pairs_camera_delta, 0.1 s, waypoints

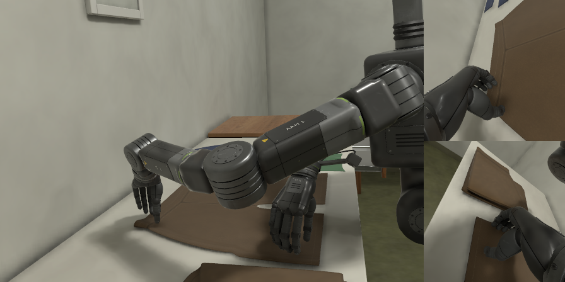R 191 217 899, 7 98 21, -58 21 -79, 49, tips 15 15 125, 21 79 125, 4 79 125, -12 80 122, -27 82 109. L -148 193 1114, 7 98 21, 17 20 -97, 50, tips 15 -15 124, 21 -80 125, 4 -79 125, -12 -80 122, -27 -82 109. Base. Camera 1227, -7 -97 -21

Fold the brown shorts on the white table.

R: position x=+1 y=+6 z=+1 rotation rx=-0.1 ry=+0.6 rz=-0.1 thumb thumb_x=+0 thumb_y=+0 thumb_z=+0 index index_x=+0 index_y=+0 index_z=+0 middle middle_x=+0 middle_y=+0 middle_z=+0 ring ring_x=+0 ring_y=+0 ring_z=+0 little little_x=+0 little_y=+0 little_z=+0 | L: position x=+1 y=+6 z=+2 thumb thumb_x=+0 thumb_y=+0 thumb_z=+0 index index_x=+0 index_y=+0 index_z=+0 middle middle_x=+0 middle_y=+0 middle_z=+0 ring ring_x=+0 ring_y=+0 ring_z=+0 little little_x=+0 little_y=+0 little_z=+0 | base forward=+0 left=+0 turn_left=+0.0
